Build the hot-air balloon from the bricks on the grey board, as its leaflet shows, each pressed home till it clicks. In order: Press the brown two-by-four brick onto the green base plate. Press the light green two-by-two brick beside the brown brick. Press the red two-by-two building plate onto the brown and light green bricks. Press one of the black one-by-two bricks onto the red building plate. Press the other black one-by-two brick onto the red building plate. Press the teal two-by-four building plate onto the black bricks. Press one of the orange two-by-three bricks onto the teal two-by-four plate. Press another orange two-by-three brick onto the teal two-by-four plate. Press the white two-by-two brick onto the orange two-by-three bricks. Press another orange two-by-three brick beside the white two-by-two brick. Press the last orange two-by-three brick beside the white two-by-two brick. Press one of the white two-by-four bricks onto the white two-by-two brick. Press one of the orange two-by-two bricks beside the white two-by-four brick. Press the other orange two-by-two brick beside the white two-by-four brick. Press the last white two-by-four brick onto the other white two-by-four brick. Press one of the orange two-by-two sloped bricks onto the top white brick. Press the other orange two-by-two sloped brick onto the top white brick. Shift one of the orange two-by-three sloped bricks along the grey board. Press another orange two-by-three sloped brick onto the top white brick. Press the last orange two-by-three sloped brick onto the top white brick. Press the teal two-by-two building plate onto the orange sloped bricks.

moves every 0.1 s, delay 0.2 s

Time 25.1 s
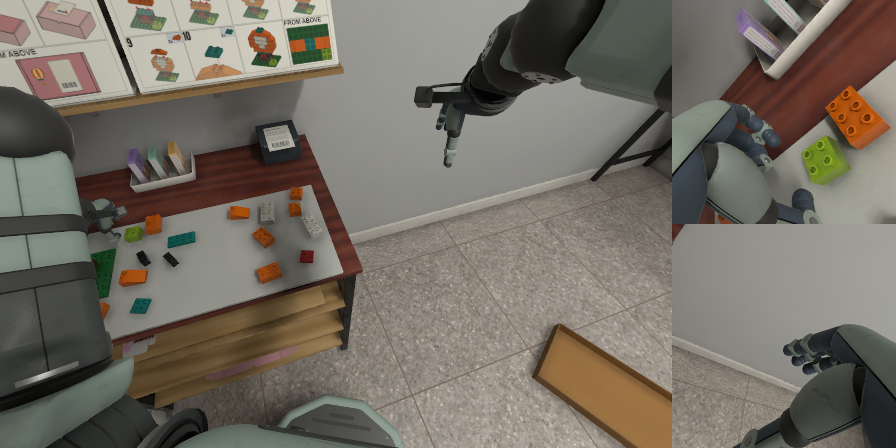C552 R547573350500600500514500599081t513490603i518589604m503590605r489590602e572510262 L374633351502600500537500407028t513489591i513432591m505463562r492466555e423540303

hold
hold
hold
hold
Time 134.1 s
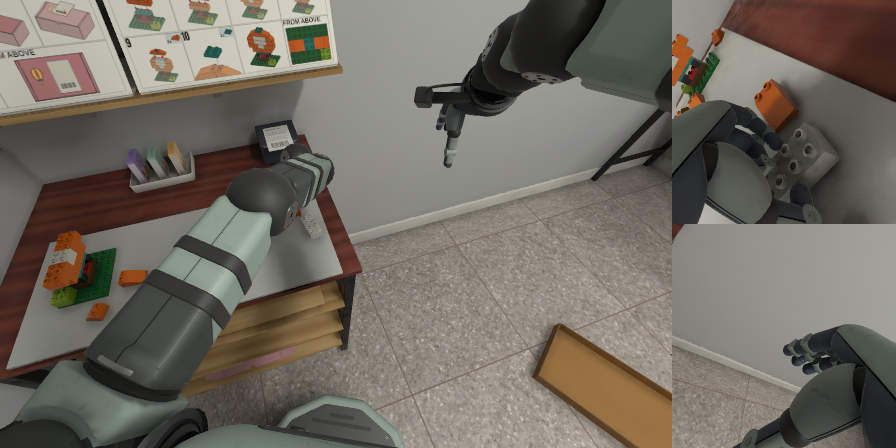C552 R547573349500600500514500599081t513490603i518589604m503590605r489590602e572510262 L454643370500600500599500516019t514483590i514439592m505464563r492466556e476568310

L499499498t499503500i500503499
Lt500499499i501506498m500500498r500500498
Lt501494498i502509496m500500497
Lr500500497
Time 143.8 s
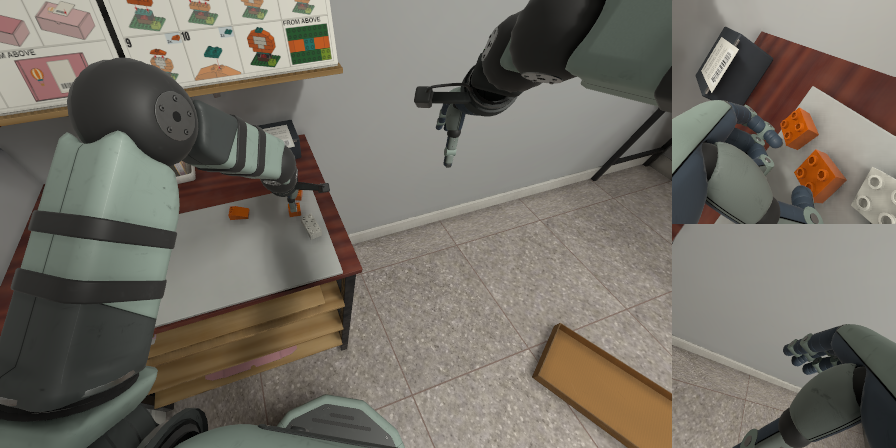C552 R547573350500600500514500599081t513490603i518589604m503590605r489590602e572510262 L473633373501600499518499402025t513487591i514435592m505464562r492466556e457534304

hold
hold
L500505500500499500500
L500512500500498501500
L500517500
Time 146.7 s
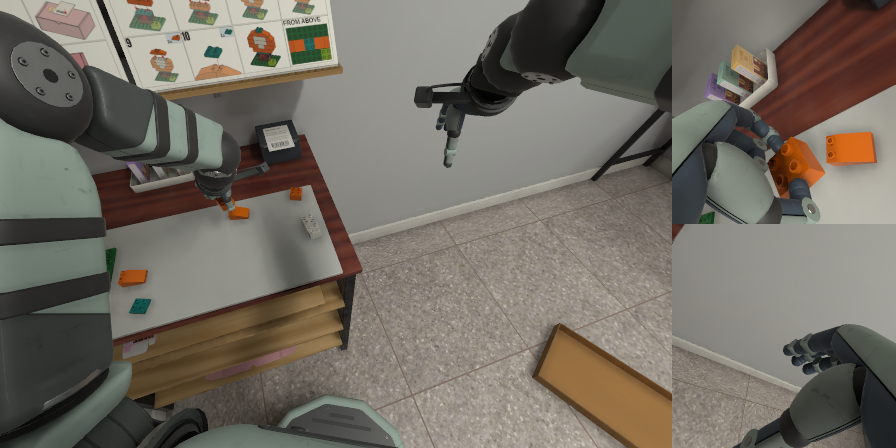C552 R547573350500600500514500599081t513490603i518589604m503590605r489590602e572510262 L430620360500600501573500431016t514481591i515442592m505463553r492465547e439521295

L448484483500478500500
L447487483500478500500
L447491483500478501500
L447494482500478501500
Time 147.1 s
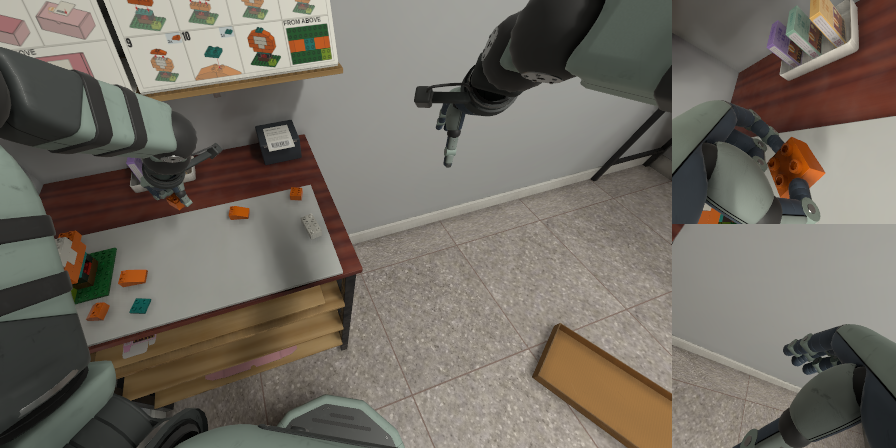C552 R547573350500600500514500599081t513490603i518589604m503590605r489590602e572510262 L408612353500600501591500458017t514481591i515442592m505462552r492464546e431519290

L447497482500477500500
L446498482500477500500
L447498482500478501500
L447499482500478501500
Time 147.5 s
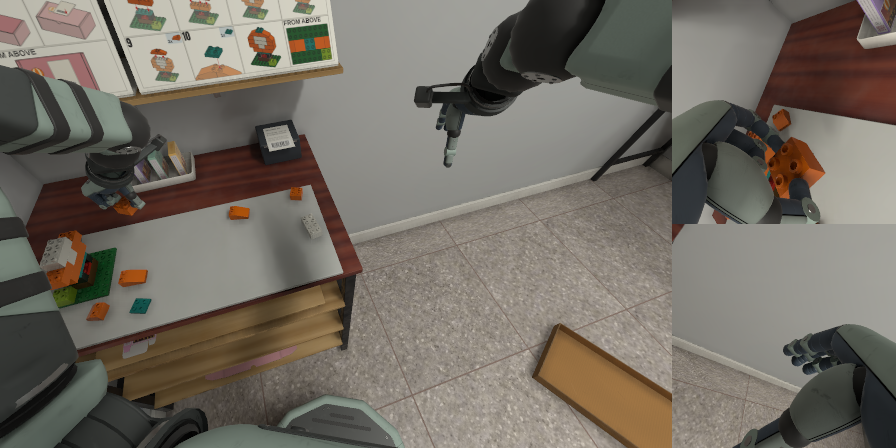C552 R547573350500600500514500599081t513490603i518589604m503590605r489590602e572510262 L385611346500600500599500490017t514481591i515442592m505462552r492464546e424522290

L448502483500478501500
L452507484500479500500
L468515488501486500500
L485520493501493501500
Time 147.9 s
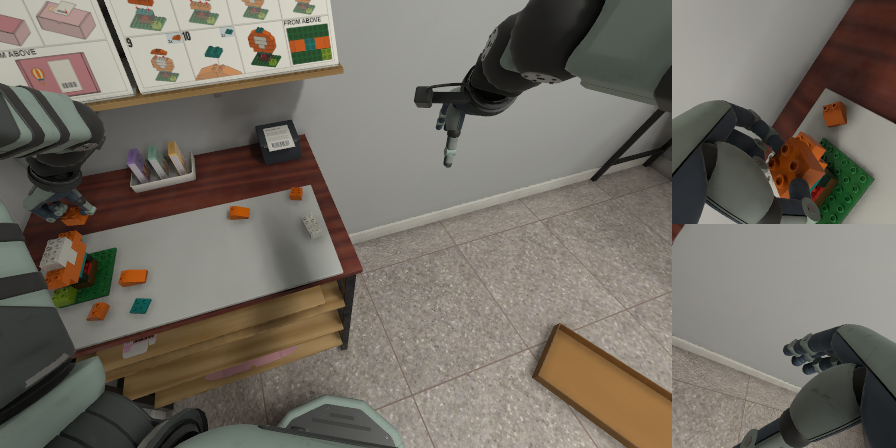C552 R547573350500600500514500599081t513490603i518589604m503590605r489590602e572510262 L362612339500600500598500522017t514481591i515442592m505462552r492464546e417531294

L496514497500498501500
hold
hold
hold
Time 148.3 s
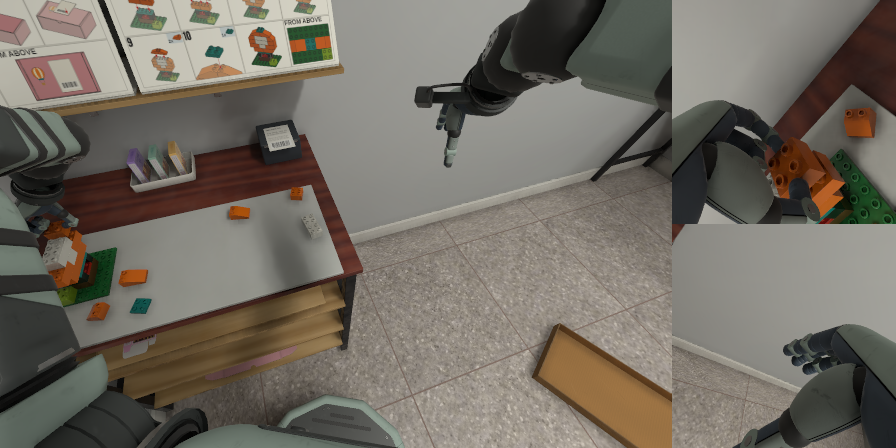C552 R547573350500600500514500599081t513490603i518589604m503590605r489590602e573510262 L356618337500600500595500532017t514481591i515442592m505462552r492464546e414535296

hold
hold
hold
L502499499
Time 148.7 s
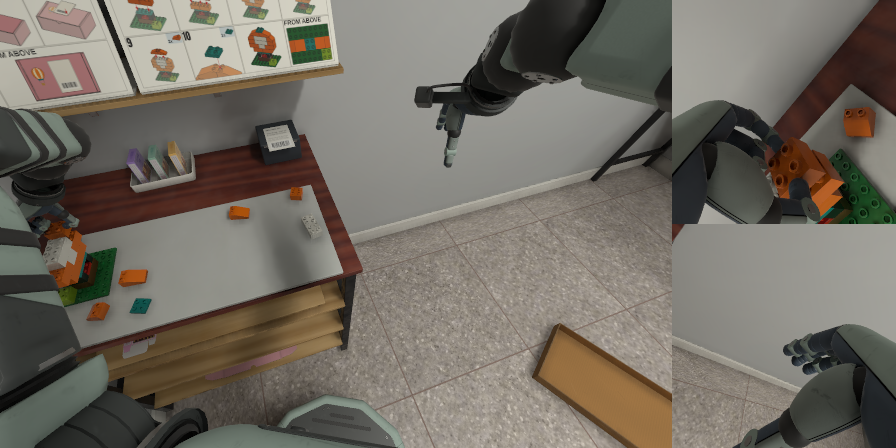C552 R547573350500600500514500599081t513490603i518589604m503590605r489590602e573510262 L356618337500600500595500532017t514481591i515442592m505462552r492464546e414535296

L503498499
hold
hold
hold
L500501498
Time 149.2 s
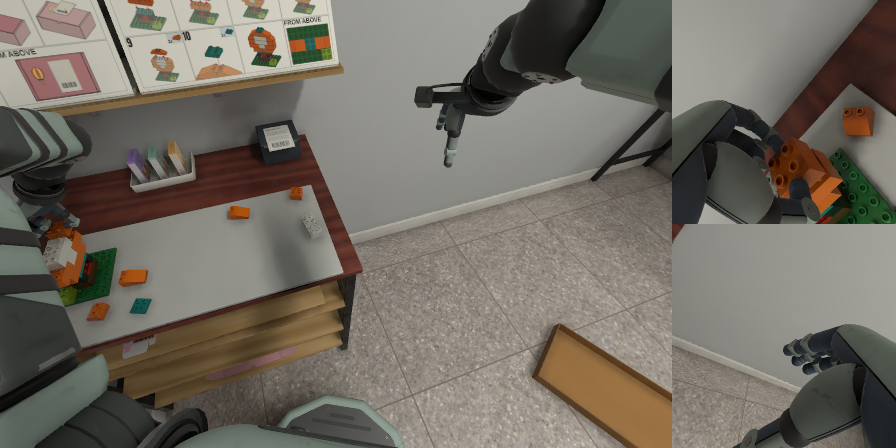C552 R547573350500600500514500599081t513490603i518589604m503590605r489590602e572510262 L356618337500600500595500532017t514481591i515442592m505462552r492464546e414535296

L500502497501499499500
L500503496
L500502497501499499500
L501502497
L501501498
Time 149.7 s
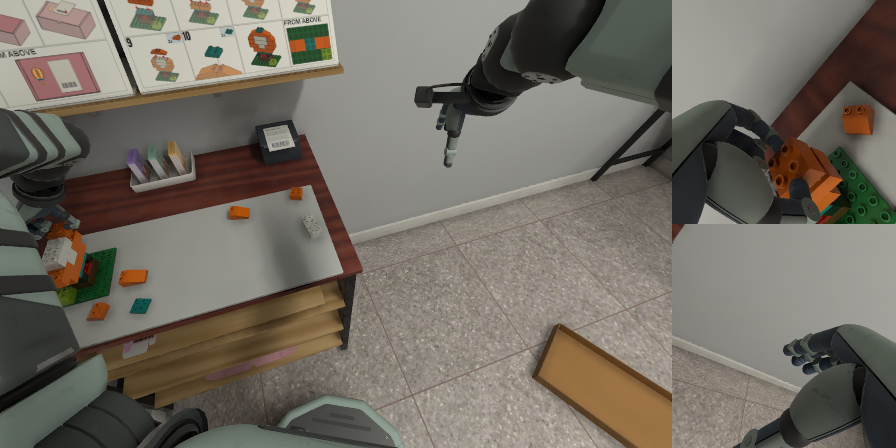C552 R547573350500600500514500599081t513490603i518589604m503590605r489590602e573510262 L356619336501600501595499532017t514481591i515442592m505462552r492464546e413535295

L501502499
L501503499
L501504498
L501506498
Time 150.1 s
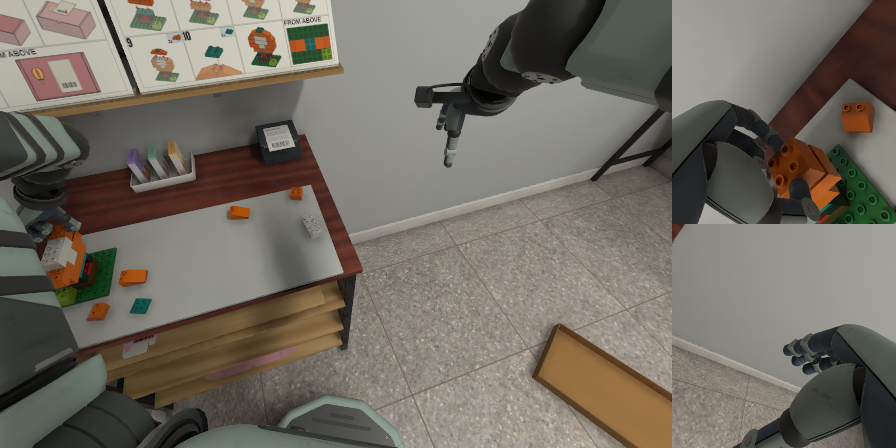C552 R547573350500600500514500599081t513490603i518589604m503590605r489590602e572510262 L356620336501600501594498533017t514481591i515442592m505462552r492464546e413536295

L501507498t502487496
L501508498
L502509497
L502509497500500499500
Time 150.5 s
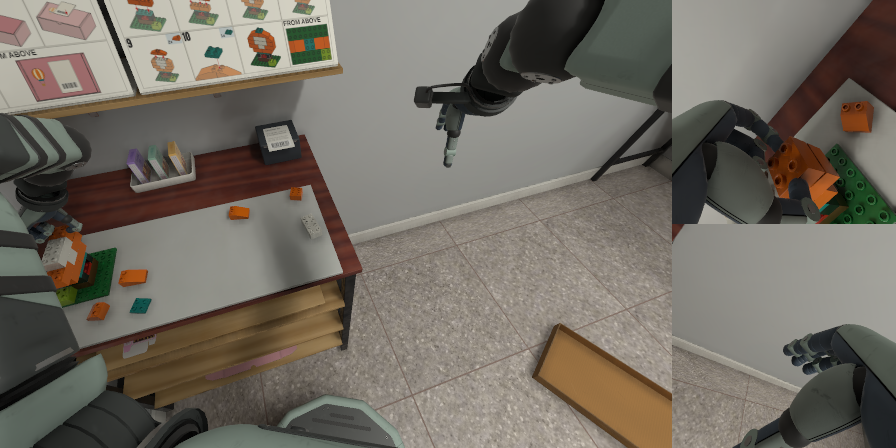C552 R547573350500600500514500599081t513490603i518589604m503590605r489590602e572510262 L356621336501600502594499533017t514481591i515442592m505462552r492464546e412537296

hold
hold
hold
L501503498t501493498i501508498
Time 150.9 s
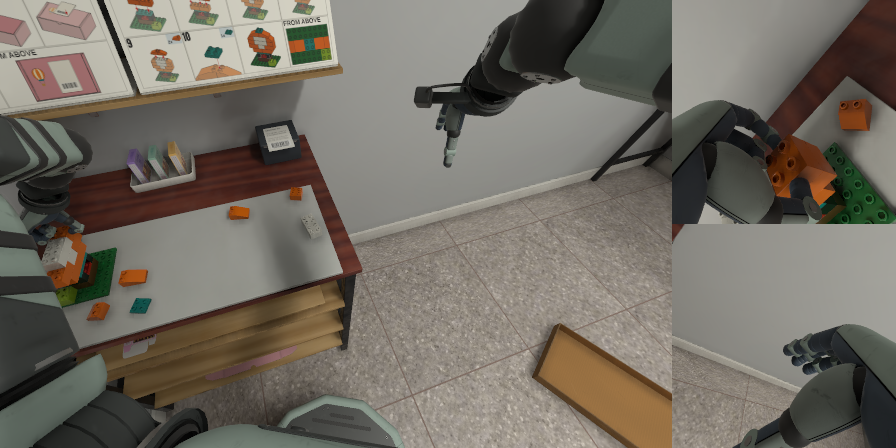C552 R547573350500600500514500599081t513490603i518589604m503590605r489590602e572510263 L356622336501600502594499533017t515481590i515442591m505462552r492464546e412537296

L500500499t500500501i500501500
L500499499t500501500i500499500
hold
L501498498t500501499i500499500
L501494498t500502500i500499500
L502483499500501500500t499506500i499495500
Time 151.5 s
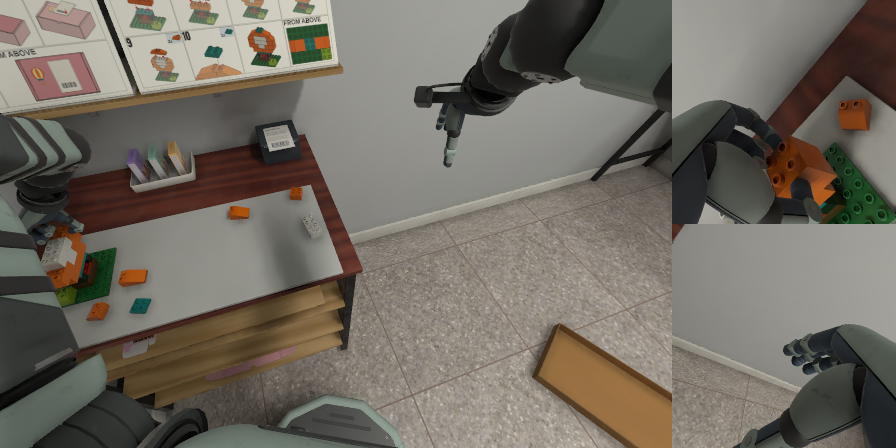C552 R547573350500600500514500599081t513490603i518589604m503590605r489590602e572510262 L356622336502600502594498533019t515482591i515440591m505462552r492464546e412536295

L506472501500503500500t499509500i499492500m500501504r500501504
L520470508500509500500t498505500m500502506
L534476514500516500500m500500506r500501504
L544490518500520500500t499499500i499499500m500500505r500501505
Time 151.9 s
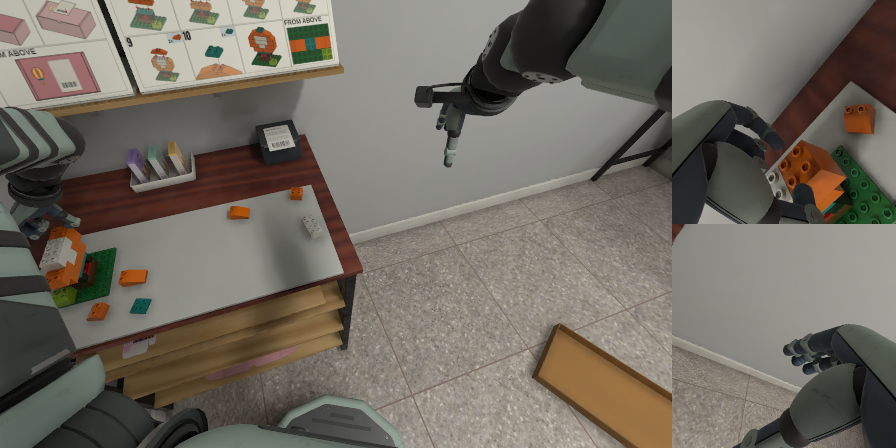C552 R547573350500600500514500599081t513490603i518589604m503590605r489590602e573510262 L358614336502600502595498530028t514489591i514434592m505462554r492465548e415530293

L548503520500522500500m500500504r500501505
L548510521500523500500m500501503
L548511520500524500500
L549511520500524500500m500500501
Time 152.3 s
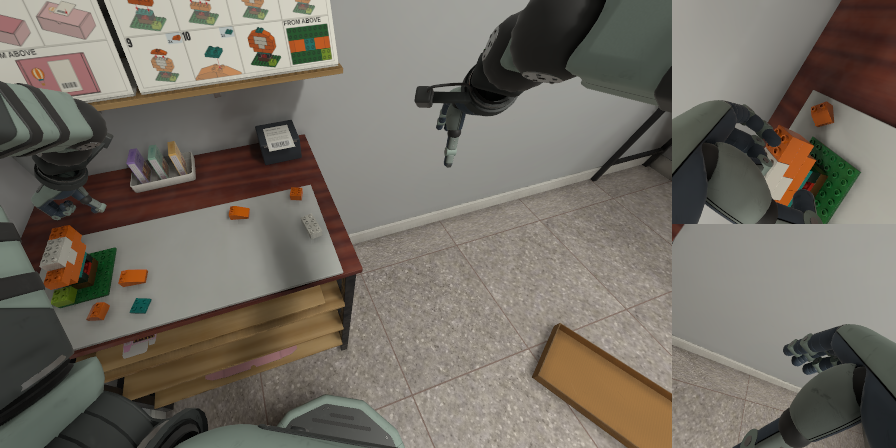C552 R547573350500600500514500599081t513490603i518589604m503590605r489590602e572510262 L376612345502600501600498500029t513489591i513432592m505463561r492466554e422524292

L549510520500523500500
L549510520500523500500
L549510520500523499500
L549511520500523499500
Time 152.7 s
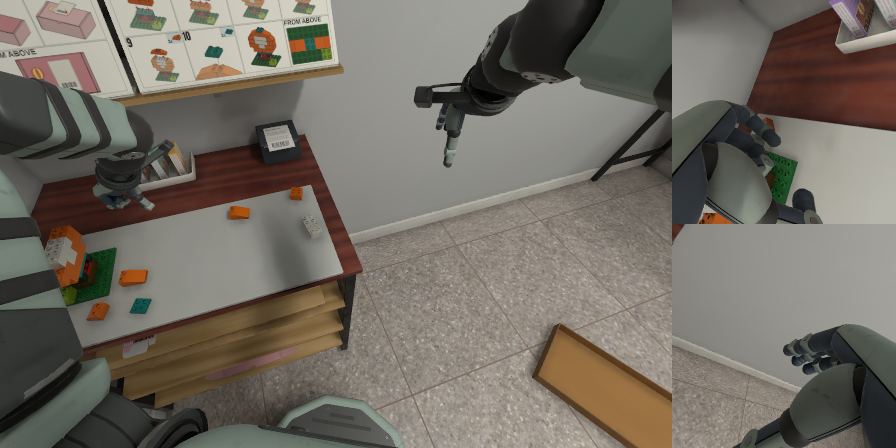C552 R547573350500600500514500599081t513490603i518589604m503590605r489590602e572510262 L396617354501600500594499466028t513489591i513432592m505463562r492466555e429523294

L548511520500523500500
L548510520501524500500
L548510521501524499500
L549510520500523499500
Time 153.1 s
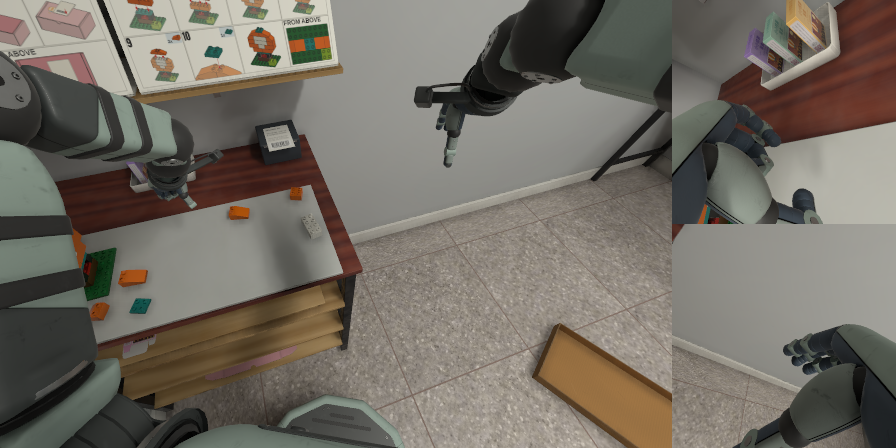C552 R547573350500600500514500599081t513490603i518589604m503590605r489590602e572510262 L417621363501600499577499436028t513489591i513432592m505463562r492466555e436525297

L548510520500523500500
L548511520500523500500
L548511520501523499500
L548510520501523499500
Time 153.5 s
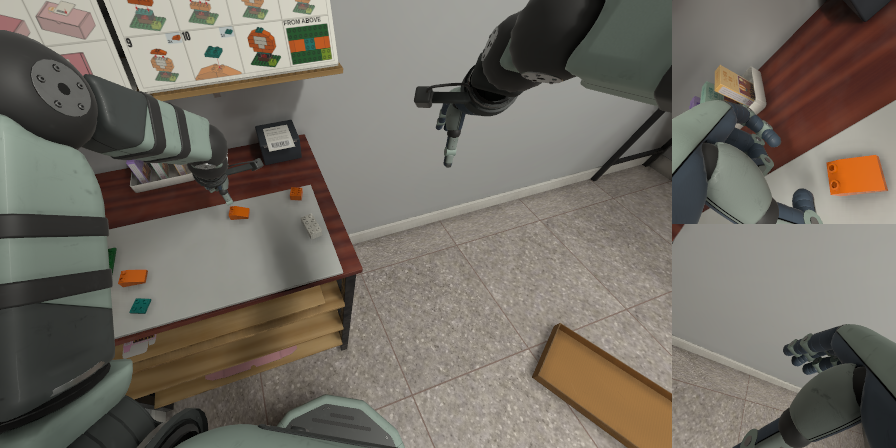C552 R547573350500600500514500599081t513490603i518589604m503590605r489590602e572510262 L437626372501600499551499414028t513489591i513432592m505463562r492466555e443529302

L548510520501523500500
L548510520500523500500
L547510520500523499500
L538508516500519499500
